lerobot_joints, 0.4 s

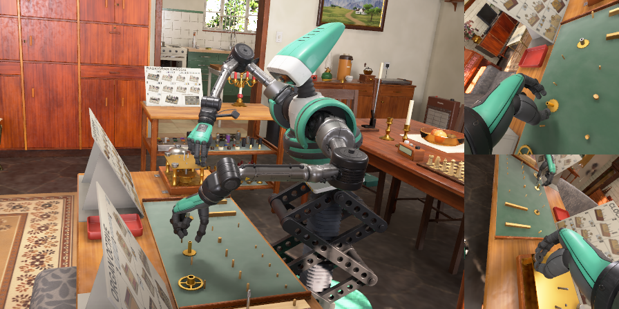R joints 149 26 -132 116 119 -22 2, 466 28 117, 0 0 -100, 40 91 0, 17, tips 13 29 124, 24 61 126, 6 61 125, -10 42 57, -22 41 52. L joints 32 82 -14 81 109 -64 -48, 528 504 63, 0 0 -100, -81 58 0, 30, tips 15 -24 124, 24 -69 125, 6 -69 125, -10 -40 66, -22 -39 60. Torso joints 135. Base. Camera 603 1579 595, -15 -95 -27, -99 13 8
{"right_j1.pos": 148.6, "right_j2.pos": 26.2, "right_j3.pos": -132.1, "right_j4.pos": 116.1, "right_j5.pos": 118.5, "right_j6.pos": -22.3, "right_j7.pos": 1.9, "right_grip.pos": 18, "right_thumb_x.pos": 13.1, "right_thumb_y.pos": 28.7, "right_thumb_z.pos": 123.9, "right_index_x.pos": 23.9, "right_index_y.pos": 60.6, "right_index_z.pos": 126.1, "right_middle_x.pos": 6.4, "right_middle_y.pos": 60.9, "right_middle_z.pos": 124.8, "right_ring_x.pos": -10.4, "right_ring_y.pos": 41.7, "right_ring_z.pos": 56.6, "right_little_x.pos": -21.8, "right_little_y.pos": 41.4, "right_little_z.pos": 51.5, "left_j1.pos": 32.0, "left_j2.pos": 81.9, "left_j3.pos": -14.5, "left_j4.pos": 81.0, "left_j5.pos": 108.9, "left_j6.pos": -64.1, "left_j7.pos": -48.5, "left_grip.pos": 31, "left_thumb_x.pos": 14.6, "left_thumb_y.pos": -24.4, "left_thumb_z.pos": 124.2, "left_index_x.pos": 23.7, "left_index_y.pos": -69.1, "left_index_z.pos": 125.3, "left_middle_x.pos": 6.2, "left_middle_y.pos": -69.0, "left_middle_z.pos": 124.9, "left_ring_x.pos": -9.6, "left_ring_y.pos": -40.3, "left_ring_z.pos": 66.1, "left_little_x.pos": -21.7, "left_little_y.pos": -39.3, "left_little_z.pos": 59.5, "t1.pos": 134.7, "forward.pos": 0.0, "left.pos": 0.0, "turn_left.pos": 0.0}

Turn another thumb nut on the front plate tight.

{"right_j1.pos": 165.9, "right_j2.pos": 8.5, "right_j3.pos": -145.5, "right_j4.pos": 121.0, "right_j5.pos": 115.4, "right_j6.pos": -7.5, "right_j7.pos": 34.1, "right_grip.pos": 2, "right_thumb_x.pos": 19.1, "right_thumb_y.pos": 45.7, "right_thumb_z.pos": 119.9, "right_index_x.pos": 21.6, "right_index_y.pos": 49.6, "right_index_z.pos": 122.5, "right_middle_x.pos": 6.1, "right_middle_y.pos": 53.6, "right_middle_z.pos": 121.7, "right_ring_x.pos": -10.2, "right_ring_y.pos": 43.7, "right_ring_z.pos": 55.6, "right_little_x.pos": -21.1, "right_little_y.pos": 40.5, "right_little_z.pos": 52.2, "left_j1.pos": 31.7, "left_j2.pos": 82.1, "left_j3.pos": -14.4, "left_j4.pos": 81.1, "left_j5.pos": 109.3, "left_j6.pos": -63.9, "left_j7.pos": -48.6, "left_grip.pos": 31, "left_thumb_x.pos": 14.9, "left_thumb_y.pos": -24.7, "left_thumb_z.pos": 124.3, "left_index_x.pos": 23.2, "left_index_y.pos": -69.1, "left_index_z.pos": 125.5, "left_middle_x.pos": 6.2, "left_middle_y.pos": -68.2, "left_middle_z.pos": 124.7, "left_ring_x.pos": -9.6, "left_ring_y.pos": -40.3, "left_ring_z.pos": 65.8, "left_little_x.pos": -21.6, "left_little_y.pos": -39.3, "left_little_z.pos": 59.6, "t1.pos": 134.6, "forward.pos": 0.0, "left.pos": 0.0, "turn_left.pos": 0.0}
